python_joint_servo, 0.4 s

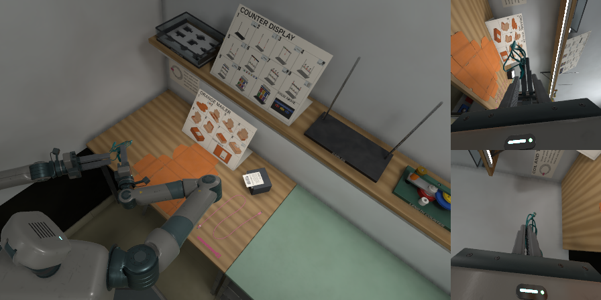R joints 71 35 -100 135 -26 -88 3, 630 -57 1142, 97 25 -1, -1 0 -100, 5. L joints 62 50 -77 126 46 -11 -62, 565 -2 1149, 37 -92 -11, 9 -8 99, 34. Torso joints 789. Base. Camera -154 -392 2308, 57 -10 -82, -1 -99 11
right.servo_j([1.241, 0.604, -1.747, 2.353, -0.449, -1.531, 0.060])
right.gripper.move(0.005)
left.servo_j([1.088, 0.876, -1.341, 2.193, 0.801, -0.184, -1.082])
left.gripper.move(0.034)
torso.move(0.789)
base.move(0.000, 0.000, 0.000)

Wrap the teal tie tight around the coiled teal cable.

right.servo_j([1.241, 0.604, -1.748, 2.353, -0.451, -1.531, 0.060])
right.gripper.move(0.000)
left.servo_j([0.880, 0.829, -1.185, 2.199, 0.521, -0.195, -1.197])
